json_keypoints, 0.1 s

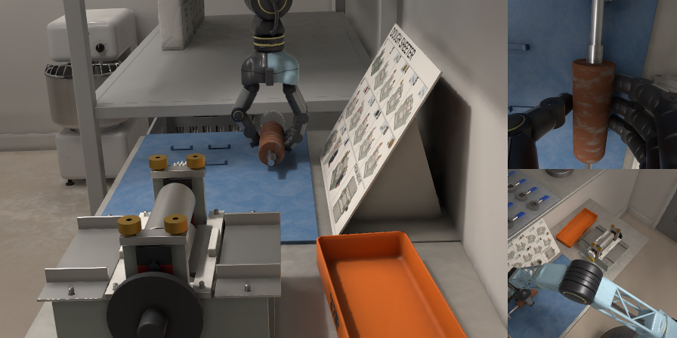R 749 312 53, 0 1 -100, 100 8 0, 43, tips 0 -35 175, 30 32 178, 0 32 178, -30 32 178. Camera 892 -1083 503, -12 93 -35, 99 11 -4
{"arm": {"points": [748.9, 310.6, 173.2, 717.0, 309.0, 53.2, 780.2, 314.2, 53.1], "thumb": [0.0, -34.7, 175.2], "index": [30.3, 32.1, 178.0], "middle": [0.0, 32.1, 178.0], "ring": [-30.3, 32.0, 178.0]}}

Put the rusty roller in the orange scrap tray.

{"arm": {"points": [748.2, 299.8, 211.9, 725.1, 299.1, 91.6, 773.6, 303.1, 92.1], "thumb": [0.0, -7.7, 165.8], "index": [30.3, 15.4, 173.2], "middle": [0.0, 16.4, 174.0], "ring": [-30.3, 15.3, 173.2]}}
